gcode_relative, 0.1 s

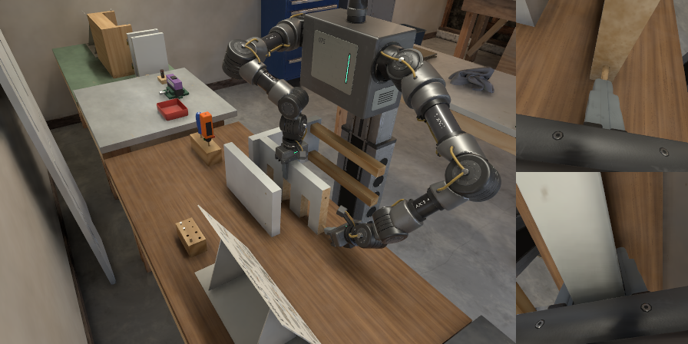R 336 63 140, 0 0 -100, 100 0 0, 35. L 336 291 41, 1 -81 -59, -100 0 0, 0. Base. Camera 998 930 937, -42 -69 -59, -85 52 -1

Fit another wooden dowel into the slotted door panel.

T1 G91 G1 X0.3 Y1.7 Z-0.5 A0.0 B0.0 C0.0 S24.9
T2 G91 G1 X0.5 Y-3.3 Z0.0 A0.0 B0.0 C0.0 S0.1
